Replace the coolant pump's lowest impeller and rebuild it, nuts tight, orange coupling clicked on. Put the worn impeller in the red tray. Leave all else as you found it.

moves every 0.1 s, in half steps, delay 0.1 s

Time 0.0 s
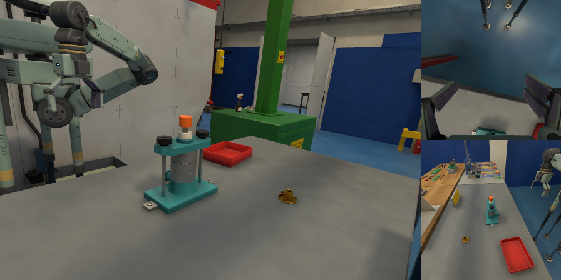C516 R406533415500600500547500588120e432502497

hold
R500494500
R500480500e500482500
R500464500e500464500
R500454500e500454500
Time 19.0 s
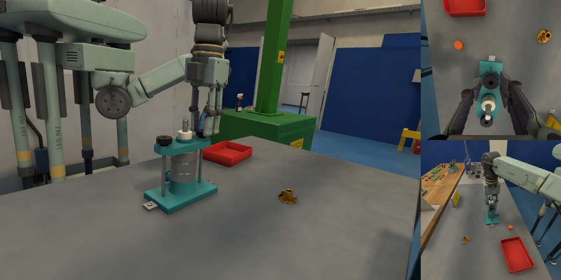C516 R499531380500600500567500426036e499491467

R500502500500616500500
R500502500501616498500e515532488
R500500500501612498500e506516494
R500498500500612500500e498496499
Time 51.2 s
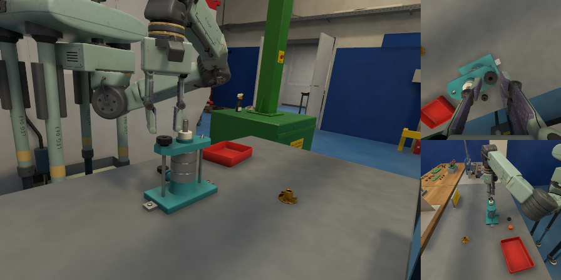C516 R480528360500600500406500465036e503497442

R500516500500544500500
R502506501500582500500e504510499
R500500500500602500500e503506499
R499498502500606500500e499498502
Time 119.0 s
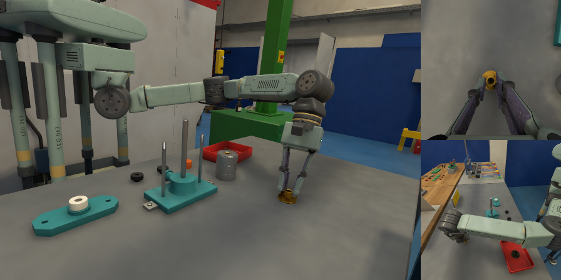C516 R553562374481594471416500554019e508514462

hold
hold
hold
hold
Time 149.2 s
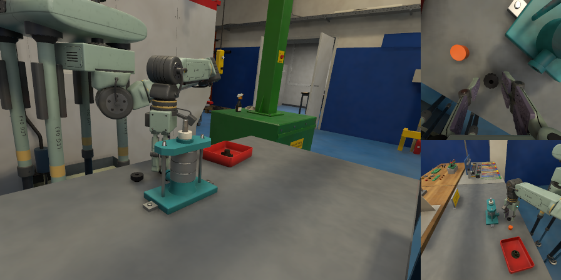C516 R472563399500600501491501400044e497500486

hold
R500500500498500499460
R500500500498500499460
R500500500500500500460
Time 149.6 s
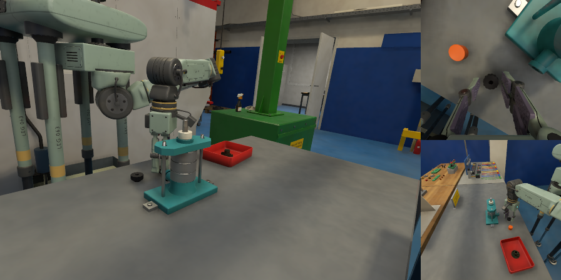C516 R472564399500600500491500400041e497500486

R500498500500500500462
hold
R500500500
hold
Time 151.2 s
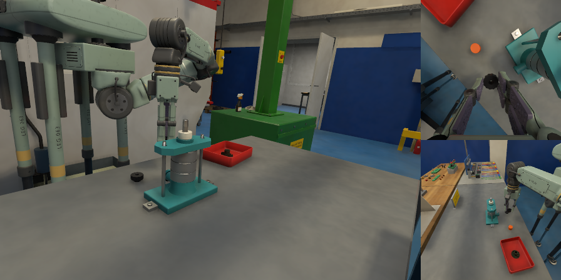C516 R475540397500600500525500403029e494493485

R530434477500464500500e500478472
R537442473500464500500
R546448468500464500500e500476466
R554460462500462500500e514494456
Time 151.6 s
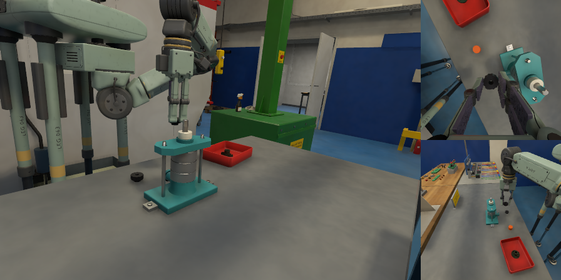C516 R482526392500600500550500413029e493487480

R558474457500462500500e512494455
R553484460501468498500
R546494466501472498500
R538508471499476497500
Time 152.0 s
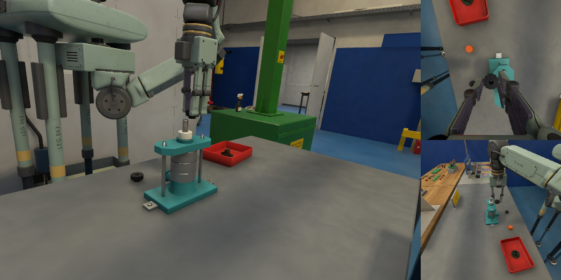C516 R494520383499600501572501431029e495484469

R532522477498478499500
R520528486498482499500
R508526495500486500500
R501516498501492498500
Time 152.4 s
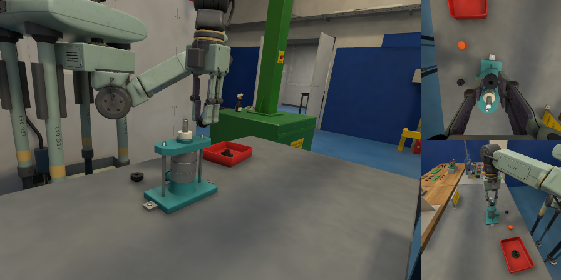C516 R499526380500600500581501441029e495484468

hold
hold
hold
R500504500
R500510500
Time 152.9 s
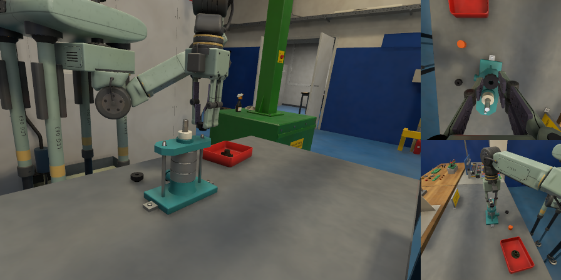C516 R499526379500600500582500442029e495484468

R500516500
R500516500
R500512500
R500510500
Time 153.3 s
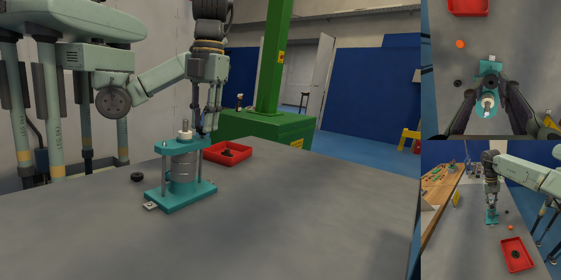C516 R499529379500600500582500442029e496485468

hold
hold
R500506500500544500500e516528497
R500506500500588500500
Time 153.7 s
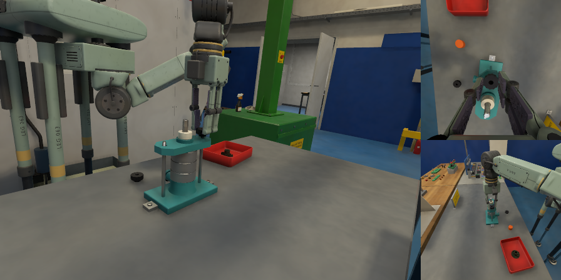C516 R498530379500600500580500440029e497487468

R500506500499604502500
R500506500499606502500
R500506500500608500500
R500506500500608500500e513526494
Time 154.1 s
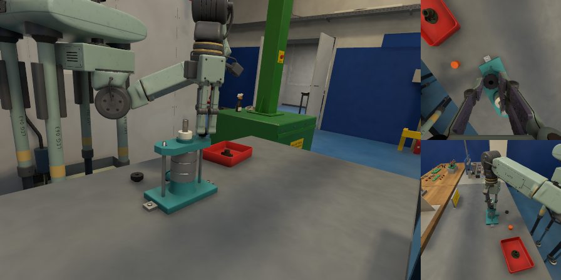C516 R499530379500600500517500401029e502496465

R500506500500608500500e508518495
R500506500500608500500e502504501
R500506500500606500500e500500500
R498506499500606500500e497496501
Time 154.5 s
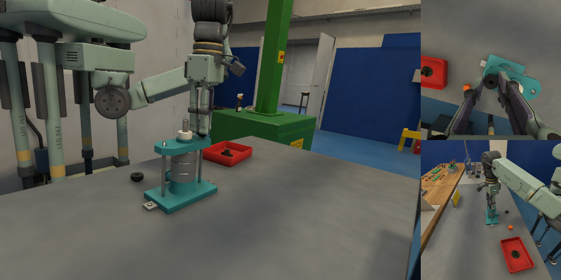C516 R499530379500600500442500418029e502497465

R498506499502606501500e501504496
R498506499502608501500e501502498
R498506499500608500500e503506499
R498506499500606500500e500500500
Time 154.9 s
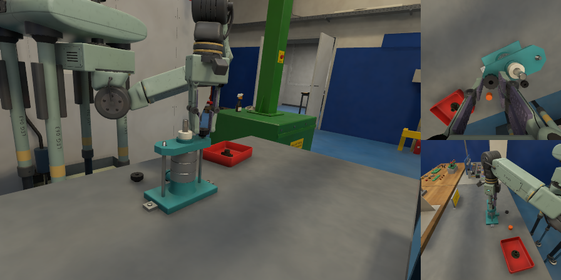C516 R499530379500600500402500482029e502498465

R498506499502608501500e497494501
R498506499500606500500e500502500
R498506499500608500500e502504501
R498506499500608500500e503506499
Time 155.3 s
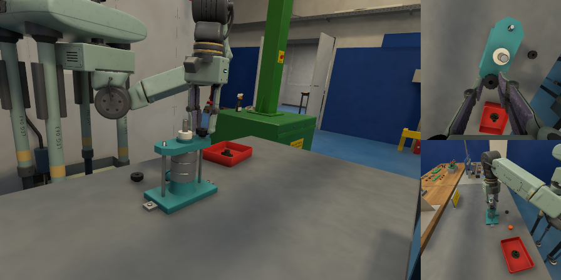C516 R499530379500600500417500556029e502497465

R498506499500608500500e502504501
R498506499500610500500e503506499
R498506499500608500500e502504501
R498506499500610500500e502504501
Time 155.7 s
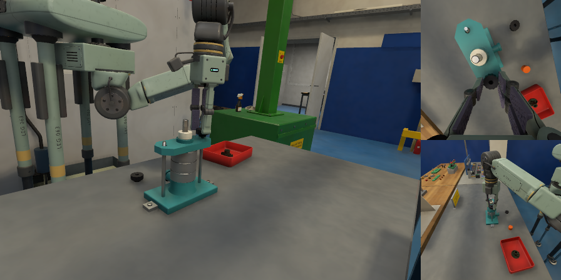C516 R499530379500600500471500596029e503498465

R498506499500610500500e497494503
R500506500500608500500e502506501
R500506500500608500500e499500502
R500506500500608500500e503506499
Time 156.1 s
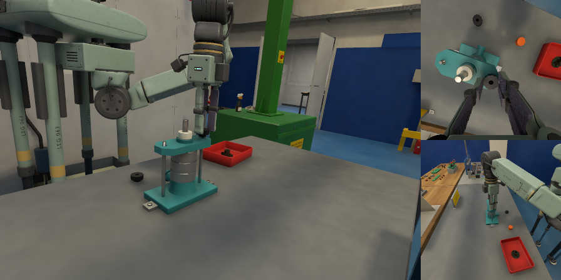C516 R499530379500600500548500588029e503498465

R500506500500608500500e508520496
R500506500500602500500e504510499
R500506500500562500500
R500506500500526500500
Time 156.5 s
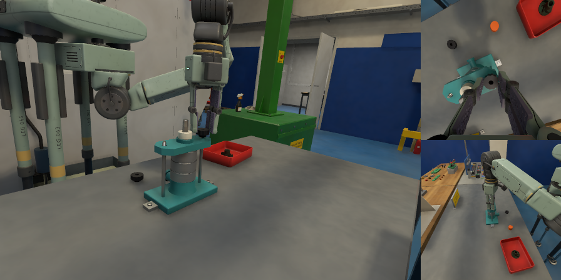C516 R499530379500600500595500531029e503499464

hold
hold
R500506500500500500510
R500506500500500500507
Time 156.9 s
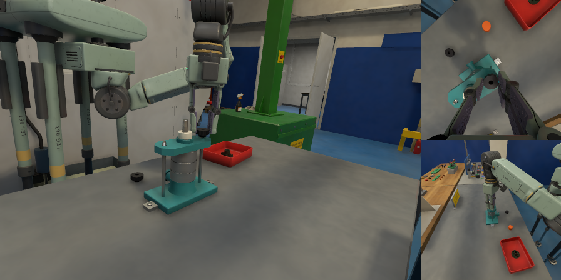C516 R499530379500600500598500520029e503499464

hold
hold
R500500500500492500500
R500500500500454500500
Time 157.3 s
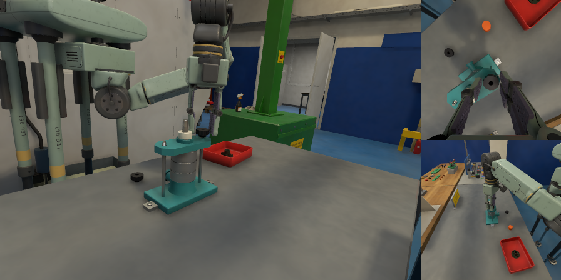C516 R499531379500600500598500520036e503500464

R500500500500412500500e480460514
R500498500500390500500
R500498500500388500500
R500498500498386499500e486474508
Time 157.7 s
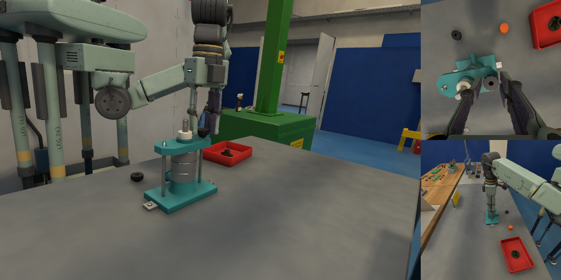C516 R498531379500600501574500567036e500493466

R500500500498384499500e499498504
R500500500500388500500e501502503
R500500500500388500500e503504499
R500500500500388500500e499498502
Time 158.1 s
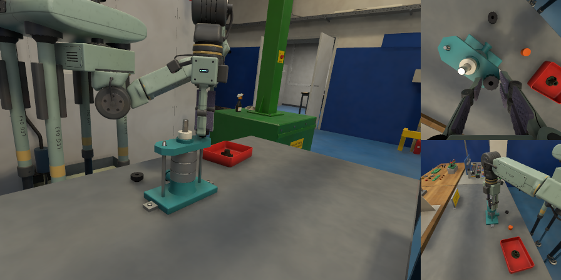C516 R499531379500600500489500599036e498490467

R500500500499386502500e499500502
R500500500500384500500e499500502
R500500500500386500500e497496501
R500500500500384500500e499500502
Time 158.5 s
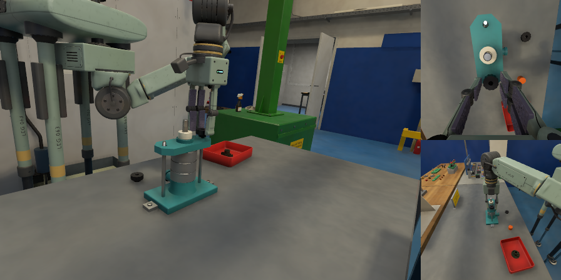C516 R499531379500600500426500567036e498490467

R501498503500386500500e499498502
R502500501500388500500e499498502
R500500500500384500500e500500500
R500500500500386500500e501504498
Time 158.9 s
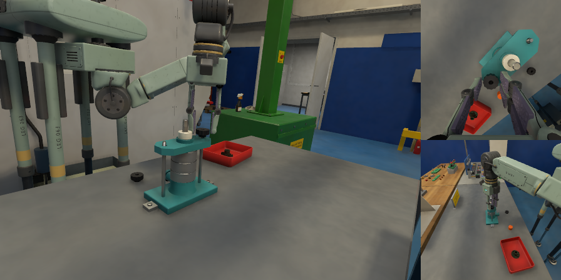C516 R499530380500600500401500490036e498489468

R500500500500388500500e503504499
R500500500500386500500e503504499
R500500500500384500500e497496501
R500500500500386500500e500500500
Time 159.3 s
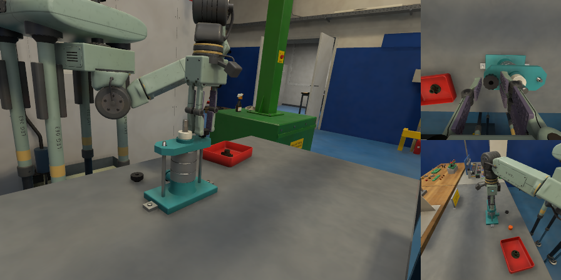C516 R499530379500600500441500419036e498490467

R500498500500386500500e498496499
R500500500500388500500e498496499
R499500502500396500500e497496501
R500500500500432500500
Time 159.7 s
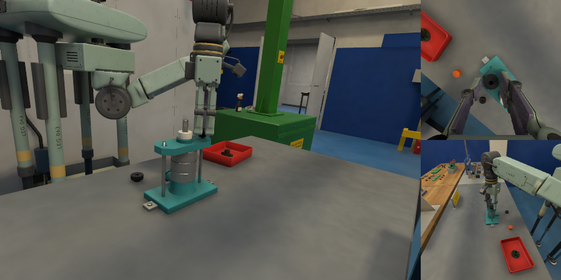C516 R499530380500600500530500405036e498489468

Re501500498
hold
R500500500500500500463
hold
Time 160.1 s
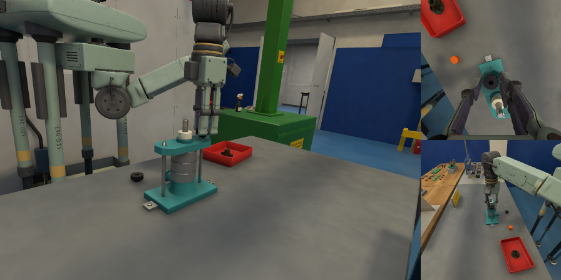C516 R499530379500600500549500413037e498489468

hold
hold
hold
hold
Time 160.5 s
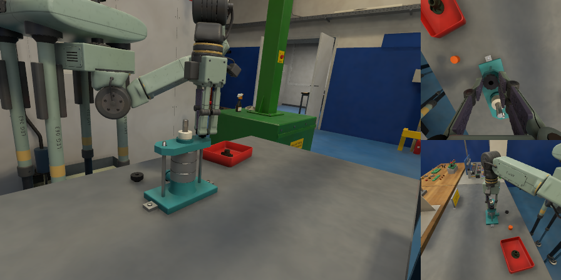C516 R499530379500600500549500413030e498489468

hold
hold
R500500500500508500500
R500500500500546500500
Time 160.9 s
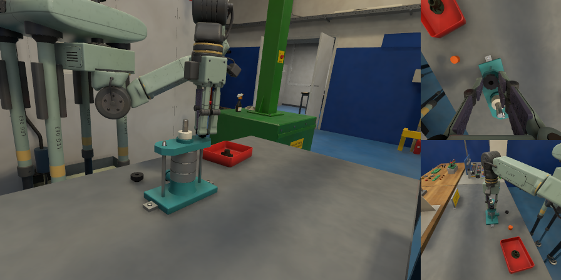C516 R499530379500600500549500413029e498489468

R500500500500588500500
R500500500500608500500
R500500500500614500500
R499500502500614500500e511524493
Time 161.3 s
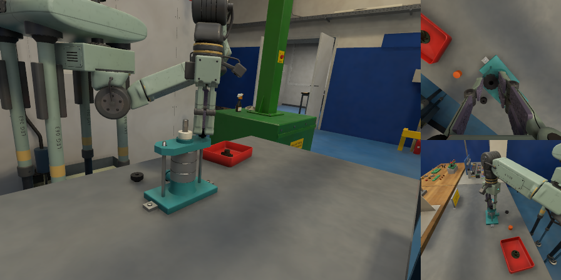C516 R499530379500600500487500401029e502497465

R499500502500614500500e500502500
R499500502500612500500e500500500
R499500502500614500500e497494501
R499500502500614500500e503504499
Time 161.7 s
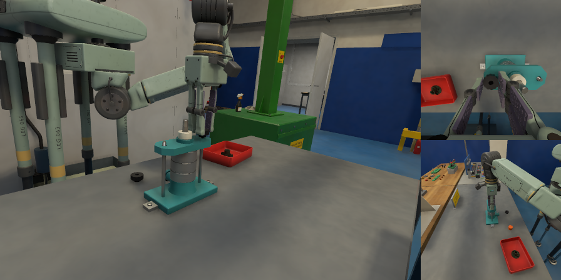C516 R499530379500600500418500443029e502498465

R499500502500616500500e500500500
R499500502500614500500e500500500
R499500502500612500500e498498499
R499500502500612500500e497494501
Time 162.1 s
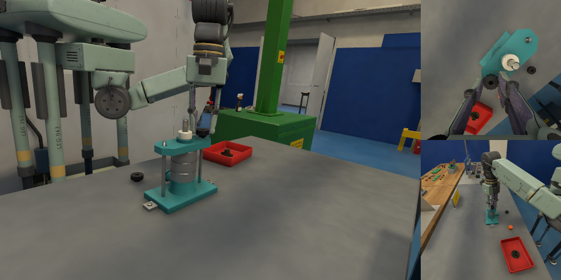C516 R499530379500600500401500513029e503498465

R499500502500612500500e500500500
R499500502500616500500e502504501
R499500502500612500500e503506499
R499500502500614500500e497496501
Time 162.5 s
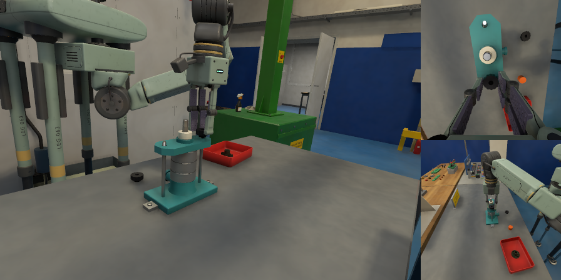C516 R499530379500600500443500582029e503498465

R499500502500614500500e499498502
R499500502500614500500e499498502
R499500502500614500500e497494503
R499500502500612500500e499500502
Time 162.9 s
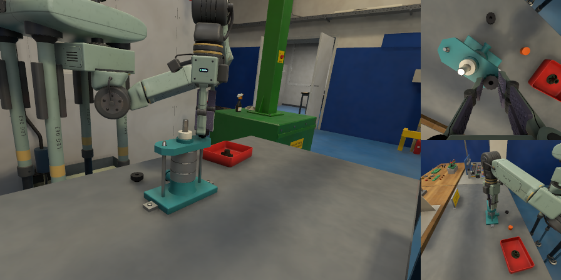C516 R499530379500600500523500597029e503498465

R499500502500616500500e500500500
R499500502500614500500e503506499
R500500500500608500500
R500500500500568500500
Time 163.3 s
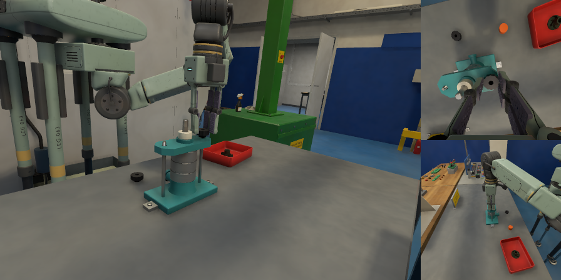C516 R499530379500600500587500549029e503498465

R500500500500524500500
hold
hold
R500500500500500500510
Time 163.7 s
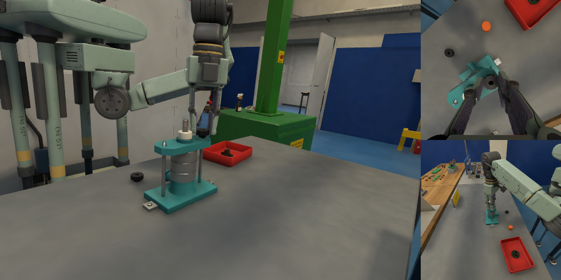C516 R499530379500600500598500520029e504501464

R500500500500500500507
hold
hold
R500500500500492500500
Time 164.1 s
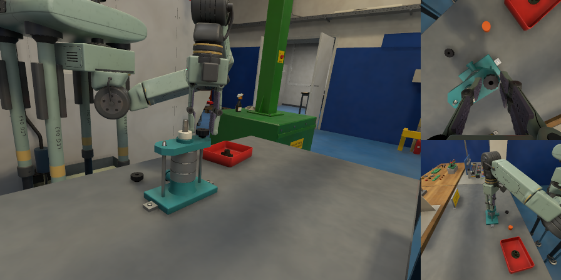C516 R499530379500600500598500520036e504501464

R500500500500454500500
R500500500500412500500e483462517
R499500502500392500500
R500498500500388500500
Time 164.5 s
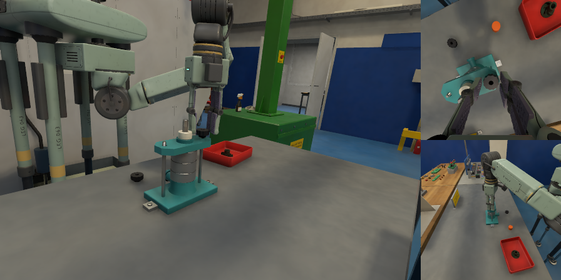C516 R499531379500600500586500551036e502497465

R502500501500386500500
R500500500498384499500e486476508
R500500500498386499500e497496503
R500500500500386500500e497496501
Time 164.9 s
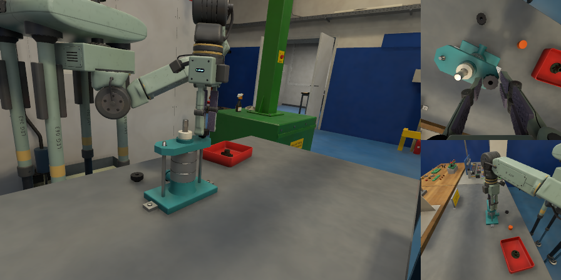C516 R499530380500600500520500598036e498489468

R500500500500388500500e500500500
R500500500500388500500e499500502
R500500500500386500500e500500500
R500500500500386500500e504508499
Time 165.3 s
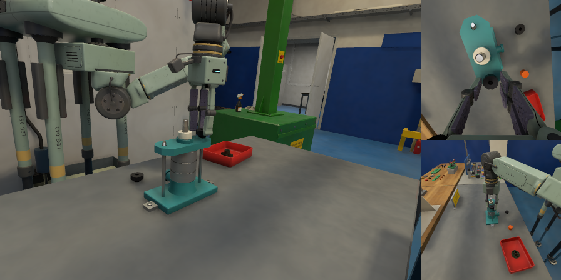C516 R499531380500600500433500574036e498489468

R500500500500386500500e502504501
R500500500500386500500e500500500
R500498500500386500500e500500500
R500500500500386500500e499498502
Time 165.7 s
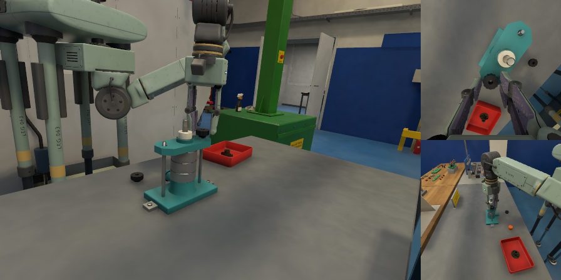C516 R499531380500600500401500510036e498489467

R500500500500384500500e500500500
R500500500500388500500e497496501
R500500500500386500500e499500502
R500500500500388500500e504508499
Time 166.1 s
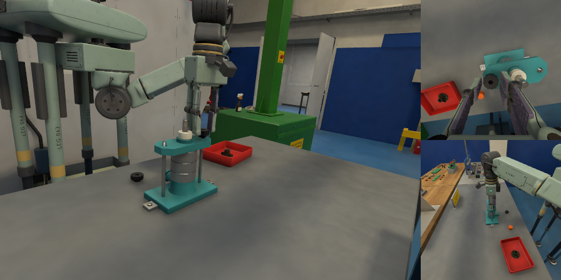C516 R498530379500600500426500433036e498489468

R500500500500386500500e503504499
R500500500500388500500e500500500
R500500500500388500500e500500500
R500500500500392500500e500498500
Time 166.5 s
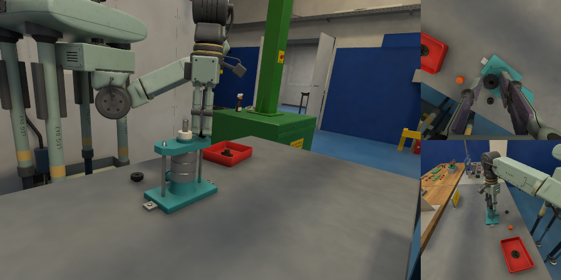C516 R499530380500600500499500400036e498489468

R500500500500430500500
hold
hold
R500500500500500500463
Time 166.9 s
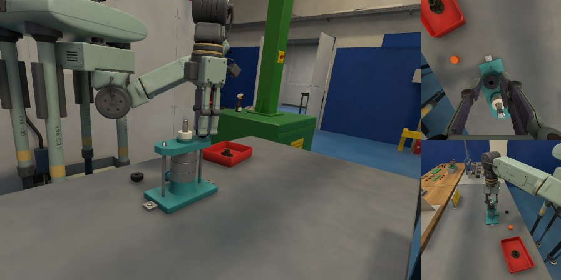C516 R499530380500600500549500413036e498489468

hold
R500500500
hold
hold
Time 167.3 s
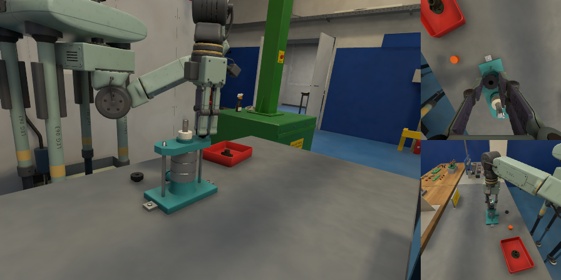C516 R499530379500600500549500413030e498489468

hold
hold
hold
R500500500500508500500
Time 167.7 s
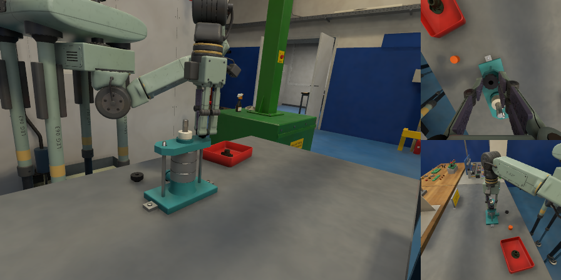C516 R499530379500600500549500413030e498489468

R500500500500546500500
R500502500500588500500
R500502500500610500500e524550485
R500502500500614500500
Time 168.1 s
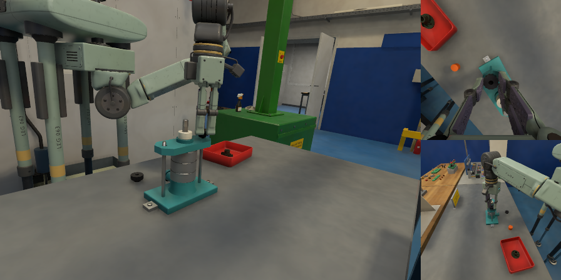C516 R499530379500600500519500402029e500492467

R500502500500612500500e509520493
R500502500500612500500e499496502
R499502502500616500500e500498500
R499502502500616500500e497496501
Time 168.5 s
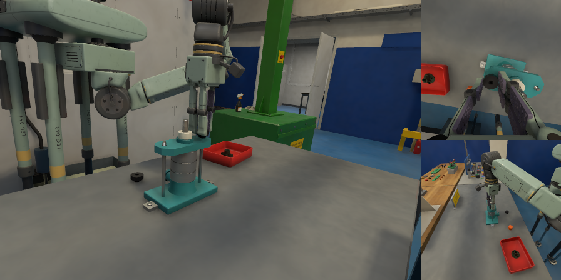C516 R499530379500600500431500427029e502498465

R499502502500614500500
R499502502500614500500e501502498
R499502502500614500500e500498500
R499502502500612500500e497494501
